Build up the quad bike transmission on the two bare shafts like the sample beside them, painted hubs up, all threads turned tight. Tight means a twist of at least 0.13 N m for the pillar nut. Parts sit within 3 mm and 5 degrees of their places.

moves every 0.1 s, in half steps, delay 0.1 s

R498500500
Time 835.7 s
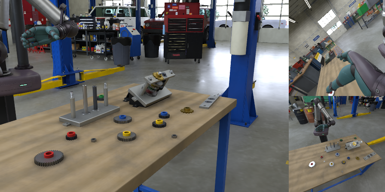C515 R402516519527520406404495471096t515488623i521606624m504606625r487607622l472604602e351450575

Rm500498500
Ri498500500m500481499r500489501l500498501
Ri496500500m500456485r500458494l502476507
Ri495500500m502444462r502436467l506446496
Rm502458456r503448447l507438468
Ri498500500m502482468r502476456l504462454
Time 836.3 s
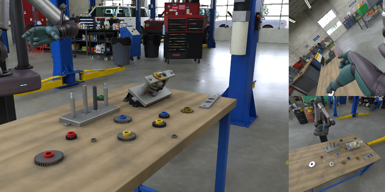C515 R402516520527520406404495471074t515488623i516605624m505548592r489543592l477551598e351450575

Rm501496486l502488462
Rm500499494l500500484
Rm500500496r500501495l501500494
Rm500500497r500500498 B498500505
Rr500500498 B494499519
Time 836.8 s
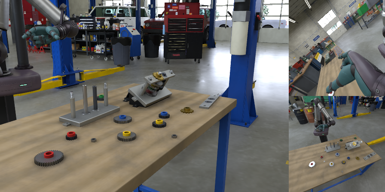C515 R403516520528520406404495471072t515488623i516605624m506544575r490540568l479539560e351450576

Rr500500498 B488497536
Rr500500498 B483495551
B479495560
R496498500 B478495564
B479495561
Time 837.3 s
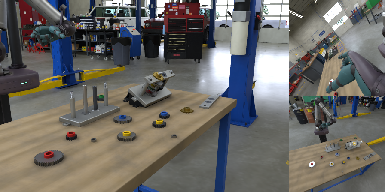C515 R403516542545520413412495453072t515488623i516605624m506544575r490540566l479539559e342450586

B483495552
B488497538
B493499521
hold
hold
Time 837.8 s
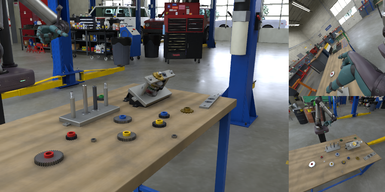C515 R401516556555519419418495443072t515488623i516605624m506544575r490540566l479539559e336450592

hold
hold
hold
R506498482498500500500t500505501i500495501
R517500463496502502500t500512501i500489501
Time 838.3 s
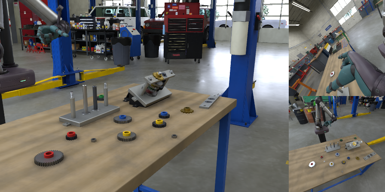C515 R402516555555519419418495443071t515489623i516604624m506544575r490540566l479539559e336450592

R532508434494504503500t500513501i500487501
R546520414492506505500t500512498i499487494
R553532400491506507500t500511493i500487487
R555540394491508507500t500513485i500487483
R553546392491508507500t500510485i501490488
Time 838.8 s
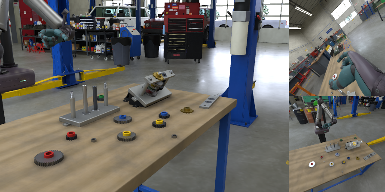C515 R411520537551517416416489447037t515510618i515580613m506544575r490540566l479539559e348455598

R553550392493508507500t501511489i500497495
R551554394497510508500t501504495i501497499e607558515
R551556396501512508500i500497500e604562503
R549560398507512509500t500500499i500499499e599560488
R547562398511514507500t500505499i501496499m500500498r500501498l500501499
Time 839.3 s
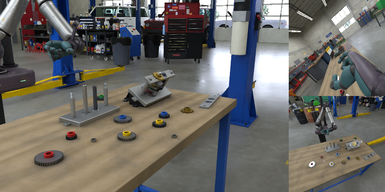C515 R423532515543518411413483454026t517518607i516574608m506544575r490540566l479539559e370467600

R545566399518514506500t500501500i501498500m500500499r500501500l500501500
R545568401524516506500t500504499i501495499m500500498r500500498l500500499
R542572405530516505500t500499500i499501500m500500501r500500501l500500501
R538574407534518505500
R534576413538518503500t500499501
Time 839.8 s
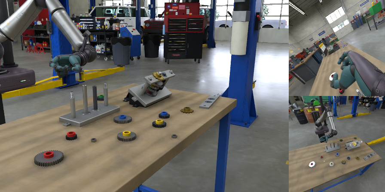C515 R432548495531534411408486463022t516521606i517572607m506544574r490540566l478539559e387477587

R529576416540518503500
R527578424542518502500
R522580430542518502500
R515584437542518500500e530550408
R509588443542518500500e526556408
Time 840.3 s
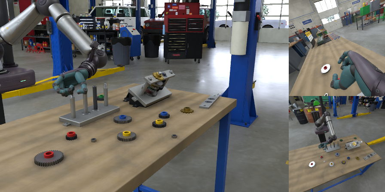C515 R438566479518560422404494473023t516521607i517573607m506544574r490540566l478539559e396487567

R502592450542518500500e520558409
R498596456542516500500e512558403
R493584467534514499500e505550412
R490568479526510500500e500540428
R491540491516506499500
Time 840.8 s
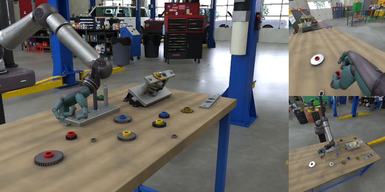C515 R438586471509579439401499484023t516521607i517573607m506544574r490540566l478539559e398498549

hold
hold
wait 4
R496498498
hold
hold
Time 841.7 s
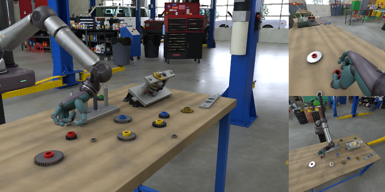C515 R437588471509581442401500485023t516521607i517573607m506544574r490540566l478539559e398499546

R496510502
R496522504
R498530504
R498532504
R498528502500500500500e503520484
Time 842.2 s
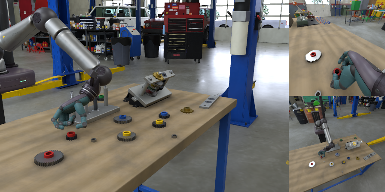C515 R437592471509581442401500485023t516521607i517573607m506544574r490540566l478539559e399501546

R498526502t501505500i501496501e502518480
R498516500
R498508500i501495500
Ri500495500
Rt500501500i500495500
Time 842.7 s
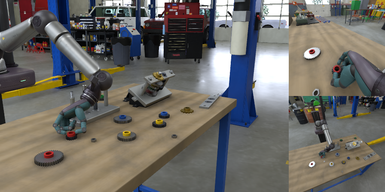C515 R437596471508581442401500485015t517526607i517568608m506544574r490540566l478539559e399503544

Rt500502500i500495500
Rt500503500i501495500
R498500500t500501499i501497499
Rt501508496i502491495m500500497r500500497l501500498
Rt501515493i502485491
Rt502518492i503484490m500500497r500500497l501500497
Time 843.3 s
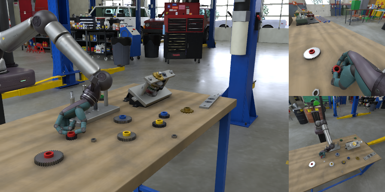C515 R437596471509581442401500485012t518527606i518564608m506544573r490540565l479540558e399503544

R496494500t502519491i504482490m500500497r500500497
R496482500t501519491m500500497r500500497l500500498
R498460502500496500500m500500497r500500497l500500498
R497436506500492500500m500500497r500500497l500500498
R501414514500486500500
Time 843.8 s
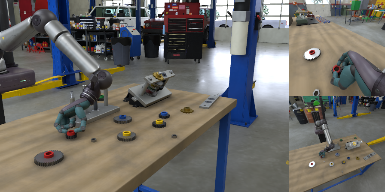C515 R437593472509581442401500484012t519527607i518564608m506544568r490540561l479540555e397499544

R502396528500480500500m500500497r500501497l500501498
R504390545500476500500e458410547
R507390561500474500500m500500497r500501498l500501498e455410554
R507400577500472500500
R510410589500472500500m500501498r500501499l500501499
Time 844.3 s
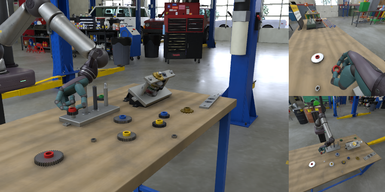C515 R439571480518581444405500469012t519527607i518564608m506544564r490541557l478541552e388480554

R512424599500470500500
R513434607500470500500
R514446614500470500500t500519490r499501499l500500499
R516458618500472500500
R518470620500472500500
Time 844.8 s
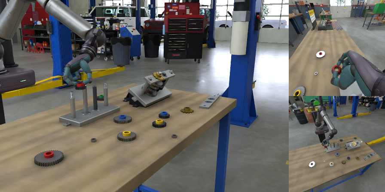C515 R442557502530581450414500449012t518527607i518564608m506545563r490542556l478542551e378467565

R518482624500472500500e474478550
R516498622500474500500e484486549
R516514618500476500500
R514530598500480500500
R508540567500484500500
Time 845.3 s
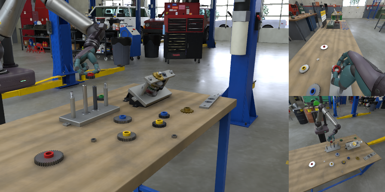C515 R447555528539581456425500433012t518528607i518564608m506545563r490543556l478541551e375464574

R503536536500488500500
R499522516
hold
R498500502502500500500
hold
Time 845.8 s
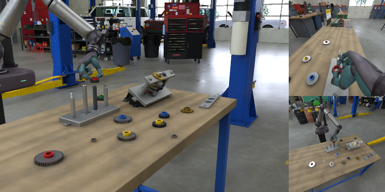C515 R448561535542581459430499429012t518528607i518564608m506545563r490543556l478541551e376465576

hold
R494510497500500498500
R492520495
R492526495500500498500
R494524497
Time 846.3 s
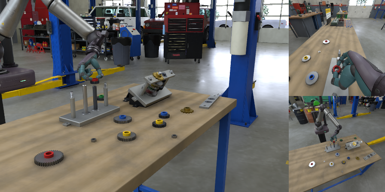C515 R448563535542581459430500429012t518528607i518564608m506545563r490543556l478541551e377466576

R496526500
R496530500
R498544500
R498558500
R496570500
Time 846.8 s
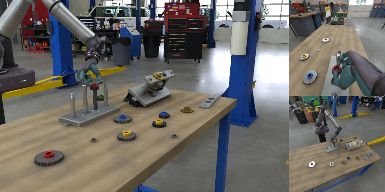C515 R448571534542581459430501429012t518528607i518564608m506545563r490543556l478541551e381470576

R496574500
R496574500e539542511
R498570500
R498558500
R496544500
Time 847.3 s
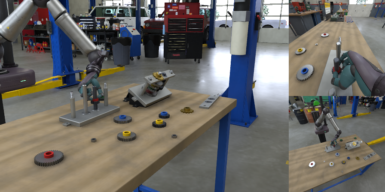C515 R447586535542581459430500429012t518528607i518564608m506545563r490543556l478541551e389478578

R496524500
R496510500
hold
hold
Rt500510496i501490496
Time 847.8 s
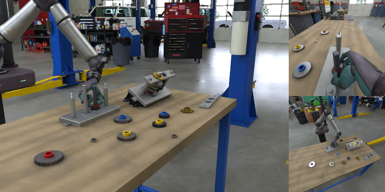C515 R447590534542581459430501429012t518528607i518564608m506545563r490543556l478541551e391480578

Rt499500500i500499500
Rt500498500i500502500
Rt500495500i500504500
Rt500494501i500505500
Rt499496500
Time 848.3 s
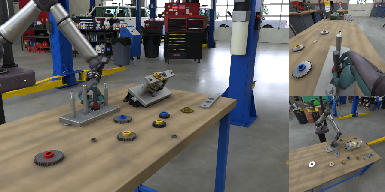C515 R447591535542581459430501429018t518523607i518568608m506545563r490543556l478541551e391480578

Rt499500499m500499505r500500503l501499504
Rm500499506r500499504l500499503
R498488498t500502499i499501499m500500506r500498507l501498506
R498468498m500500506r500499504l500499503
R498440500m500500505r500501504
